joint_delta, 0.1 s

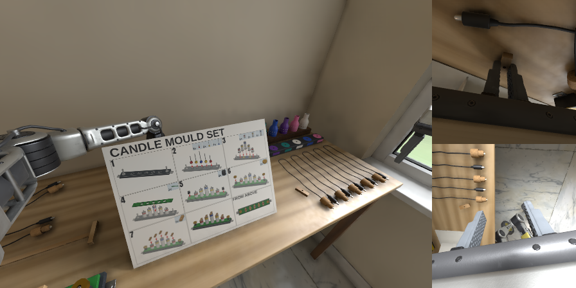R joints 117 52 -110 79 -74 94 60, 499 -340 1008, 0 0 -100, -57 -82 0, 62. L joints 73 55 -86 72 -74 84 73, 462 320 798, -20 -33 -92, 86 -51 0, 13. Torso joints 353. Base. Camera 124 27 1242, 78 25 -58, 30 -95 0

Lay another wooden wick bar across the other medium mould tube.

R493493501503500492509500 L507503502505501508505488 B500500500
